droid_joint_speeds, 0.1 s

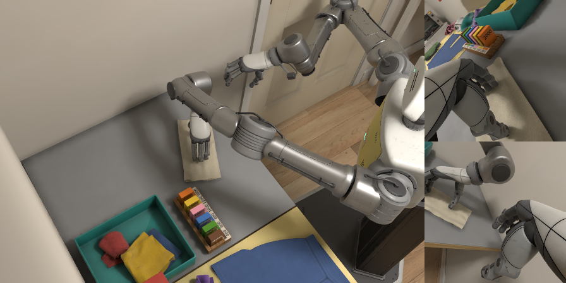R joints 47 70 -54 142 27 -67 70, 570 -184 117, 29 10 -95, 90 31 31, 75, tips 11 5 134, 25 96 136, 6 97 135, -11 97 131. L joints 100 14 -116 44 -67 102 -26, 662 52 20, 0 0 -100, 40 -92 0, 76, tips 11 -5 134, 25 -97 135, 6 -98 135, -11 -98 131. Torso joints 577. Base. Camera 452 919 1504, 9 -52 -85, -96 -26 6

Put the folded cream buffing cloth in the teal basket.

[0.00, 0.00, 0.00, 0.00, 0.00, 0.00, 0.00, 0.28, 0.000, 0.000, 0.000, 0.000, 0.000, 0.000, 0.000, 0.000, 0.000, 0.000, 0.000, 0.000, -0.03, -0.05, -0.01, -0.07, -0.01, -0.01, -0.02, 0.26, 0.000, 0.000, 0.000, 0.000, 0.000, 0.000, 0.000, 0.000, 0.000, 0.000, 0.000, 0.000, 0.000, 0.000, 0.000, 0.00]
